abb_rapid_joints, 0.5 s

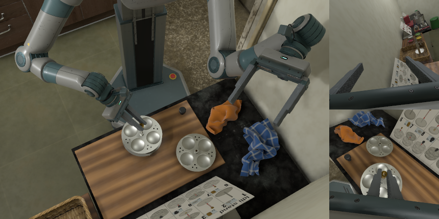R joints 5 41 -23 131 -134 70 -4, 490 -174 174, 43 49 -75, 75 -66 0, 16. L joints 56 -13 19 111 42 -113 127, 707 77 600, 56 -77 -29, -81 -44 -40, 128. Torso joints 884. Camera 973 -291 1355, -40 17 -90, 31 95 4
T_ROB_R: MoveAbsJ [4.9,40.8,-22.9,131.1,-134.4,70.2,-4.4], vmax, fine, tool0;
T_ROB_R: g_MoveTo 15.7;
T_ROB_L: MoveAbsJ [55.6,-12.7,19.0,110.6,41.6,-113.3,126.8], vmax, fine, tool0;
T_ROB_L: g_MoveTo 128.0;
Set_torso [884.2];

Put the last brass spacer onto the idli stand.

T_ROB_R: MoveAbsJ [6.6,39.8,-24.8,129.7,-135.3,73.2,-3.8], vmax, fine, tool0;
T_ROB_R: g_MoveTo 0.1;
